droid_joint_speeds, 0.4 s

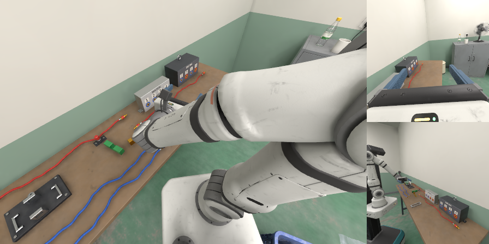R joints -57 -10 147 -88 86 -42, 382 86 273, 84 -54 -7, -54 -84 -2, 110. Torso joints 413. Base. Camera -2 140 588, 61 -8 -79, -13 -99 0

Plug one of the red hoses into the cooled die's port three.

[0.00, -0.02, -0.02, 0.00, 0.00, -0.03, 0.00, -0.051, 0.000, 0.000, 0.000]
